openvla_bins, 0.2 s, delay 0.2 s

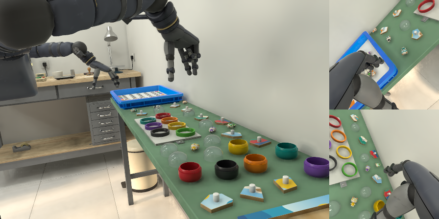R 48 -99 747, 17 97 19, 54 -25 80, 96, tips 15 -12 123, 23 106 124, 6 106 125, -10 40 66, -22 39 60. L -301 -118 1370, 8 97 23, -99 10 -7, 96, tips 15 12 123, 21 -106 124, 4 -106 125, -13 -107 122, -28 -104 102. Base. Camera 301, -8 -97 -22

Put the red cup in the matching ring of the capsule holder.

133 145 110 133 137 133 255 128 128 128 128 128 128 128 128 128 128 128 128 128 128 128 128 128 128 128 128 128 255 128 128 128 128 128 128 128 128 128 128 128 128 128 128 128 128 128 128
